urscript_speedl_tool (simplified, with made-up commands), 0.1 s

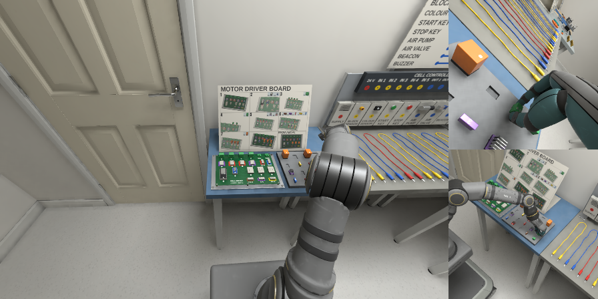R 474 518 452, 0 100 0, 100 0 2, 3, tips 13 28 104, 13 51 105, 5 37 60. Base. Camera 549, 0 67 74, 100 0 0

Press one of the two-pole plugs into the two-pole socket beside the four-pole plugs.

speedl(in_tool([0.000, 0.000, 0.000, 0.00, 0.00, 0.00]), a=5)
rq_move(255)
set_thumb([0.000, 0.000, 0.000])
set_index([0.000, 0.000, 0.000])
set_middle([0.000, 0.000, 0.000])
set_base([0.000, 0.000, 0.00])
